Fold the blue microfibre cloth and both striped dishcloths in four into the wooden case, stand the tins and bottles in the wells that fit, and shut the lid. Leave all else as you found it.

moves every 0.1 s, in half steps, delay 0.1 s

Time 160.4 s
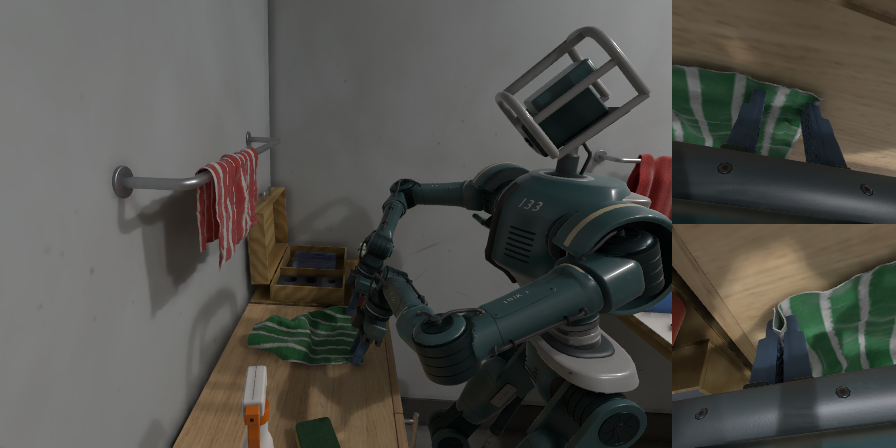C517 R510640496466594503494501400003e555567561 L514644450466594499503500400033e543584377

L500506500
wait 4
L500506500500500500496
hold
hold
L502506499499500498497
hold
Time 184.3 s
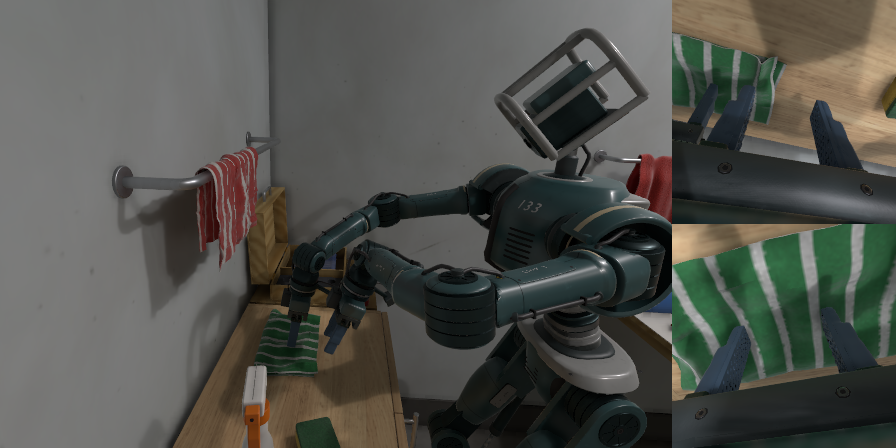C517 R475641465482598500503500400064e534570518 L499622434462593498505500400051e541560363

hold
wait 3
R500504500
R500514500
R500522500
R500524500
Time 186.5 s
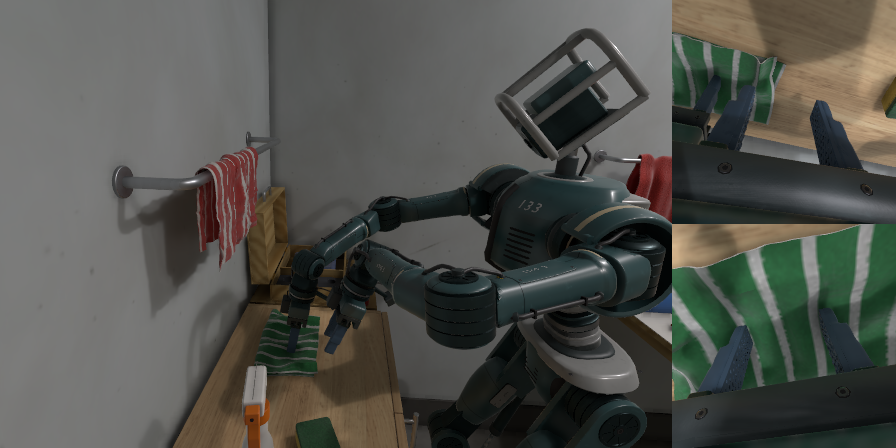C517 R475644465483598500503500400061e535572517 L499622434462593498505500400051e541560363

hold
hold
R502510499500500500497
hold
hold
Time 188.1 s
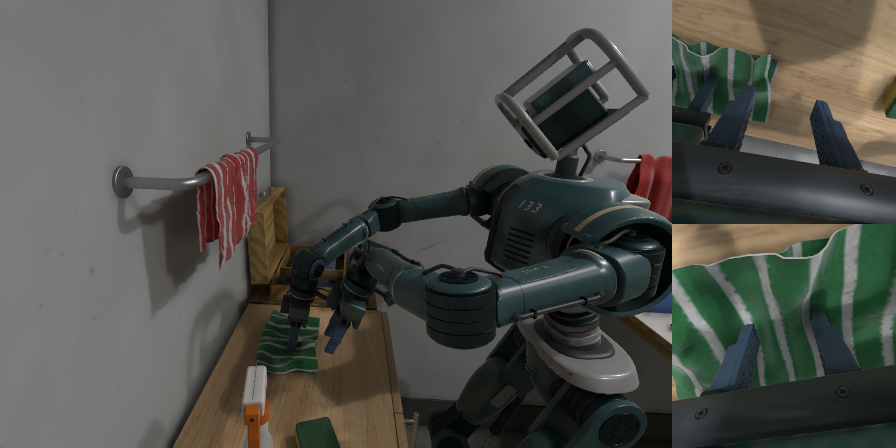C517 R474644465482598500503500400044e535572517 L499622434462593498505500400051e541560363

R501508502500500500497
hold
R502508499499500498497
hold
R502510499
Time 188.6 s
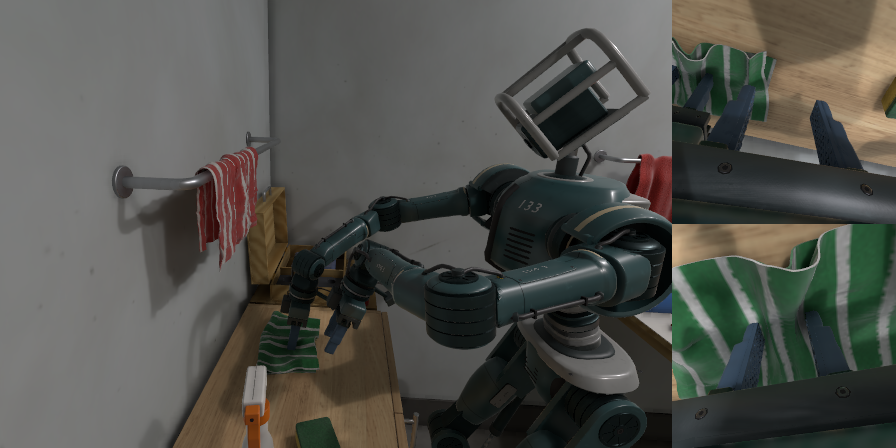C517 R474644465482598500503500400039e535572517 L499622434462593498505500400051e541560363

hold
R502508499500500500496
hold
R500510500500500500497
hold
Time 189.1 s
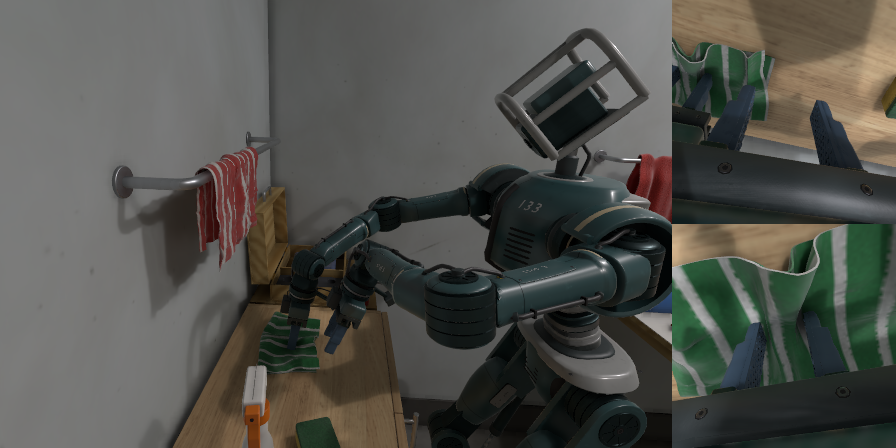C517 R474644465482598500503500400033e535572517 L499622434462593498505500400051e541560363

R503508501499500498497
hold
hold
R502510499
R502510499500500500495
hold
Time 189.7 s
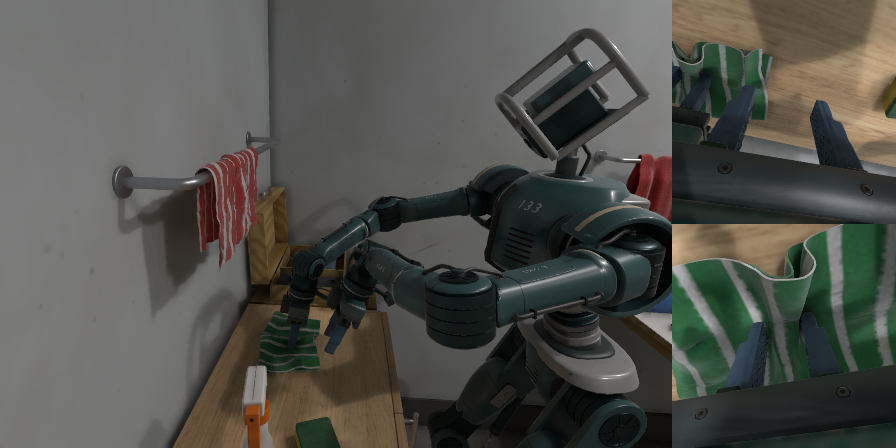C517 R474644465482598500502500400027e535573517 L499622434462593498505500400051e541560363

hold
hold
R501508502502500499495
hold
R502508499499500498500
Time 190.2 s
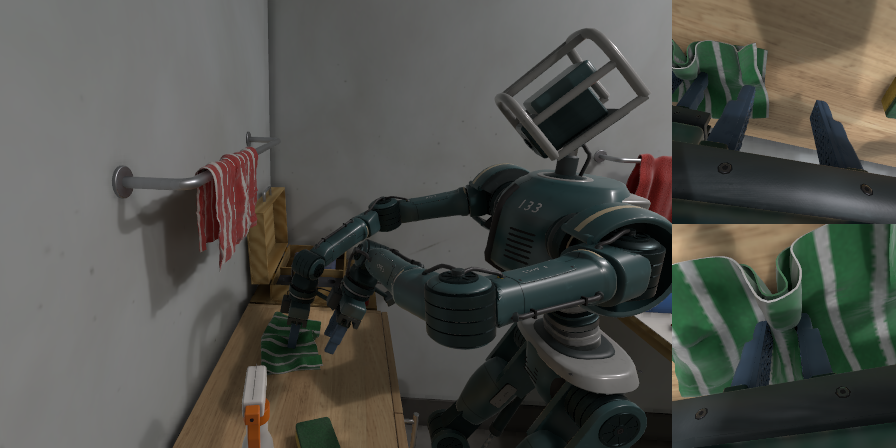C517 R474644465482598500503501400022e535572517 L499622434462593498505500400051e541560363

hold
R500510500500500500495
hold
R503508501
hold
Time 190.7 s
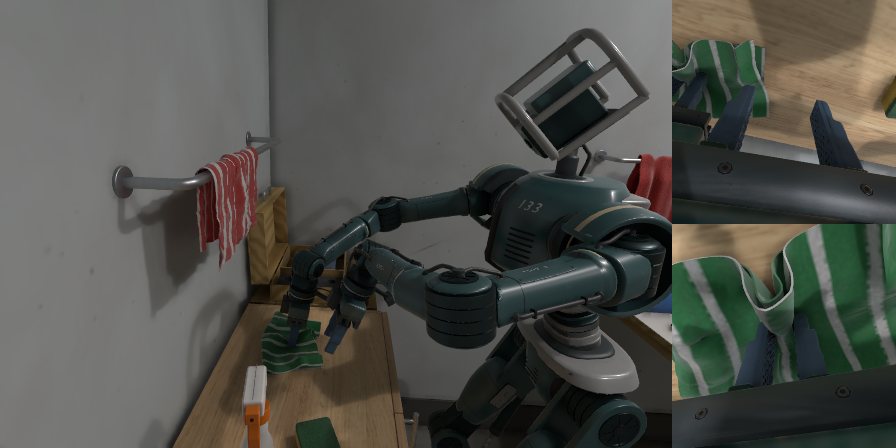C517 R474644465482598500503500400018e535573517 L500622434462593498505500400051e541560363

R500508500499500498495
hold
hold
R503510501
R503510501500500500495
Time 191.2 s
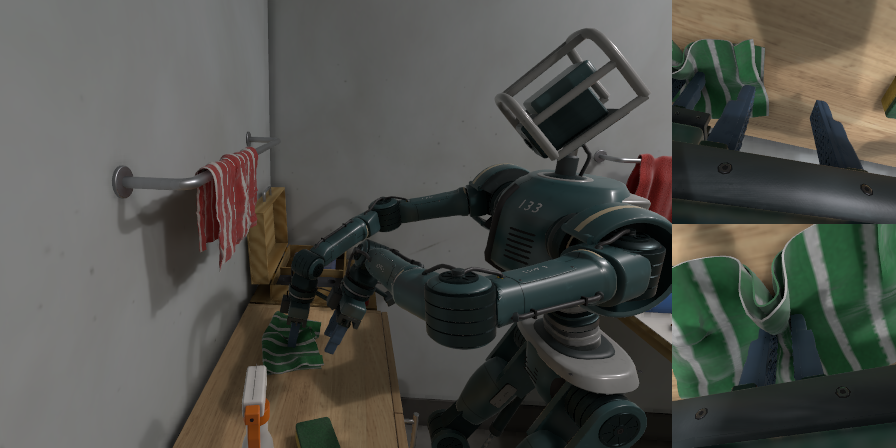C517 R474644465483598499503500400014e535573517 L499622434462593498505500400051e541560363

hold
R501508502
hold
R501510502502500499497
hold
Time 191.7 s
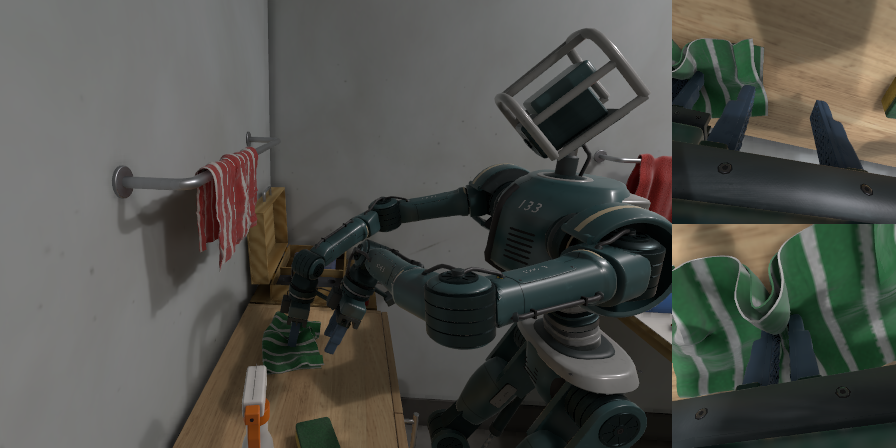C517 R474644464482598499503500400007e535573517 L499622434462593498505500400051e541560363

hold
R501508502
hold
hold
R501510502
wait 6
R501508502
hold
hold
R501510502
hold
hold
hold
hold
hold
R501508502
hold
hold
R501510502
hold
hold
hold
hold
hold
R501508502
hold
hold
R501510502
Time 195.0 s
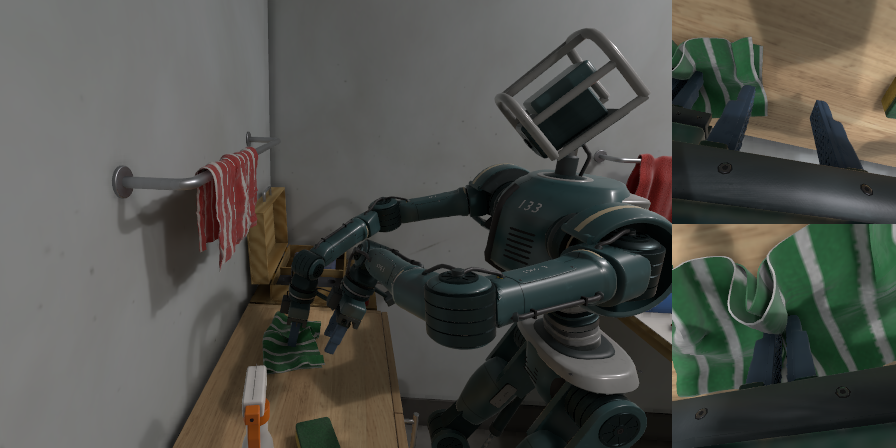C517 R474644464482598500503500400007e535573517 L499622434462593498505500400051e541560363

hold
hold
hold
hold
hold
R501508502
hold
hold
R501510502
hold
hold
hold
hold
hold
hold
R501508502
hold
hold
R501510502
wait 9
R502508503
R502502503
R501494502
R501484502
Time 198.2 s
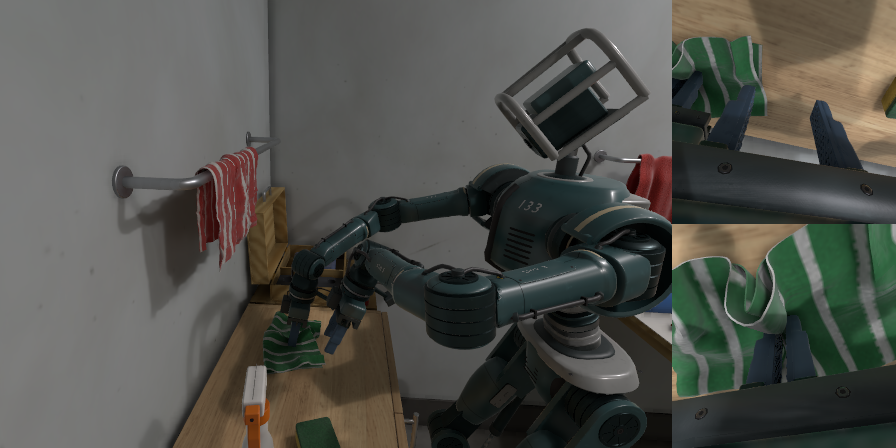C517 R475644465483598500503500400006e535573518 L499623434462593498505500400051e541560363

R503474501
R503470501500502500495
R502470499
R500470500
R501468502
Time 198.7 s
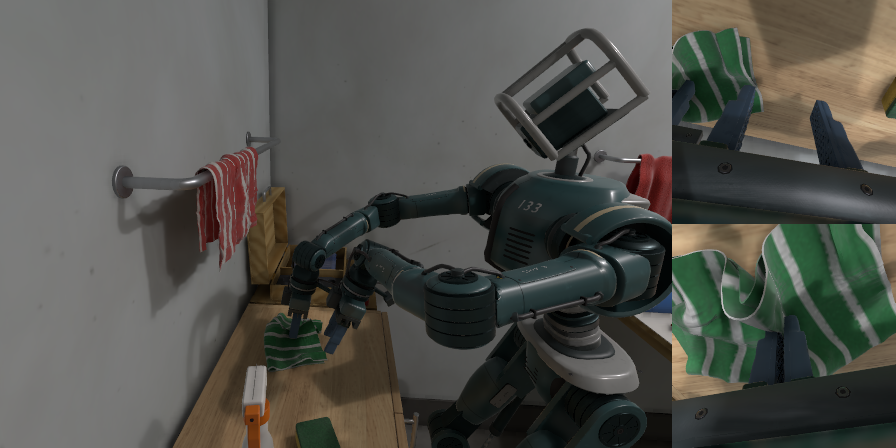C517 R475637465483598500502500400003e534569520 L499622434462593498505500400051e541560363

R503470501
R502474499
R500478500
R501484502
R503492501
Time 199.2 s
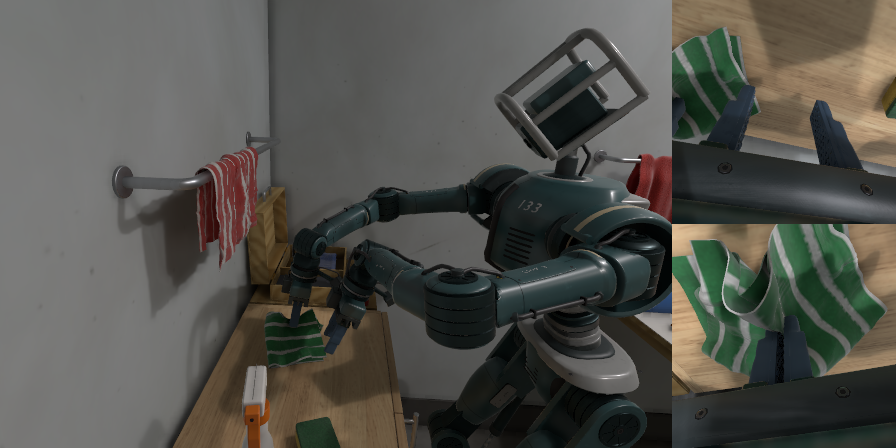C517 R475630465482598500502500400003e534566521 L499622434462593498505500400051e541560363

hold
hold
hold
R500490500e498486501
R503480501
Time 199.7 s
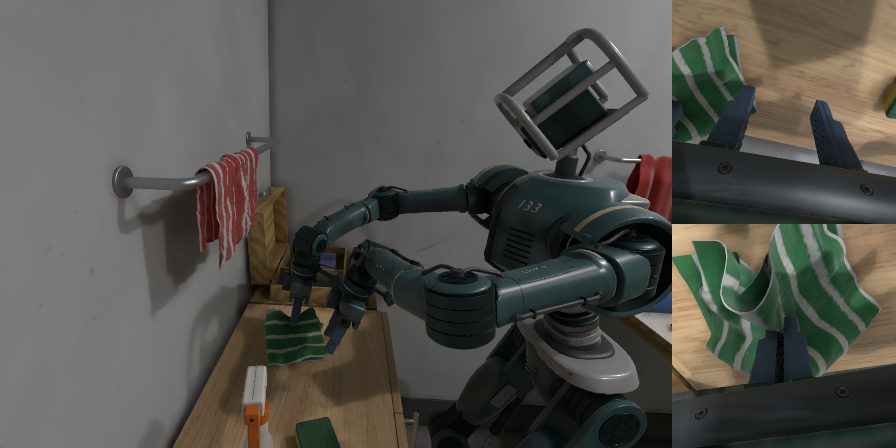C517 R476628465483598500502500400003e534565521 L499622434462593498505500400051e541560363

R505472501
R508470502
R506466503499502498500
R506464503
R509462504500502500500
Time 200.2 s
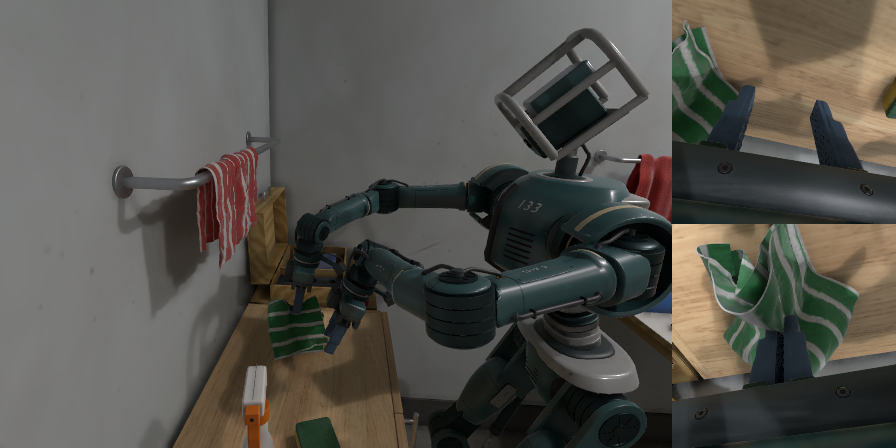C517 R478620465483599500501500400003e534560524 L499623434462593498505500400051e541560363

R510462506
R509464511500502500500
R507468517
R507470519500502500500
R505474520500502500500
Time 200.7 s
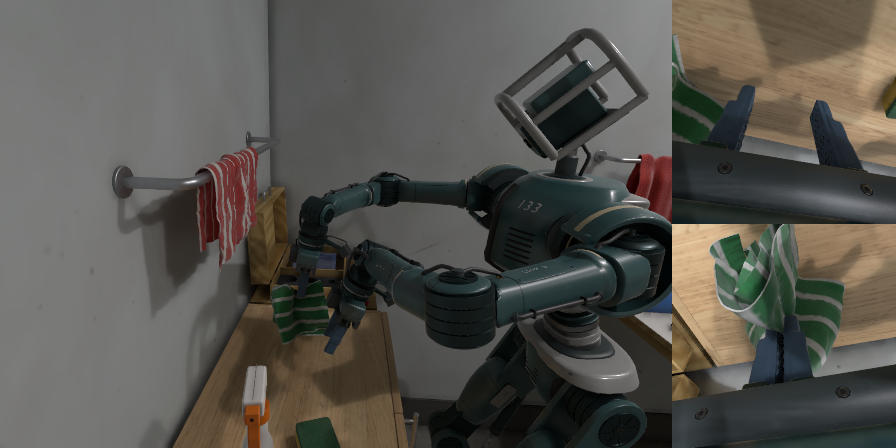C517 R480610469483598500499500400003e535556529 L499623434462593498505500400051e541560363

R505480520500502500500
R505484516500502500500
R503492510
hold
R500500500
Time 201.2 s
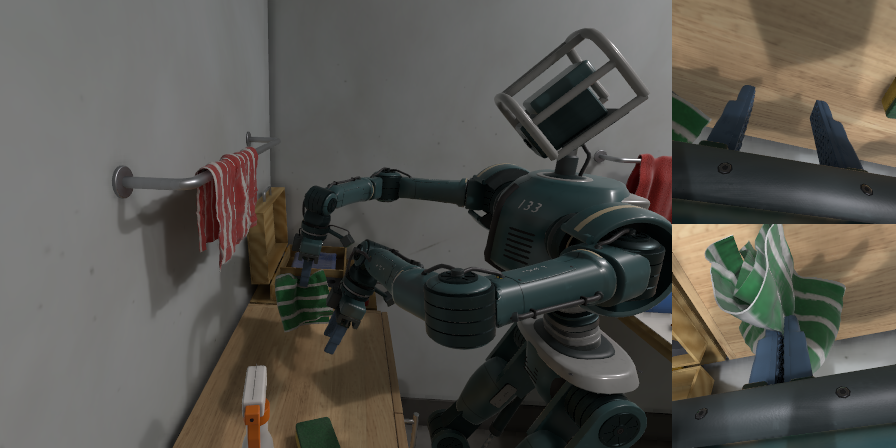C517 R481607472483598500498500400003e536555532 L499622434462593498505500400051e541560363

hold
hold
hold
hold
hold
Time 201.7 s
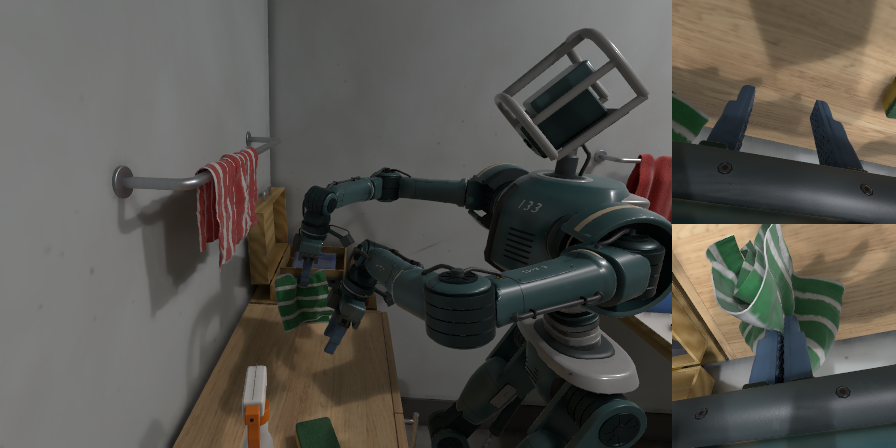C517 R481607472483598500498500400003e536555532 L499622434462593498505500400051e541560363

hold
hold
hold
hold
hold
